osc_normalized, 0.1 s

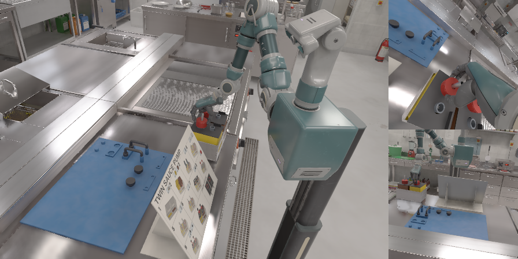R 276 -424 176, 0 0 -100, 92 -39 0, 43, tips 15 17 124, 24 75 125, 6 76 125, -10 43 56, -22 42 51. Base. Camera 475 683 892, -12 -82 -57, -99 10 8

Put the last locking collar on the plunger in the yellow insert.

[0.004, -0.001, 0.001, 0.000, 0.002, -0.056, 0.41, -0.005, -0.078, 0.019, 0.005, 0.036, 0.008, 0.000, 0.040, 0.012, 0.000, 0.000, 0.000, 0.000, 0.000, 0.000, 0.000, 0.000, 0.000]
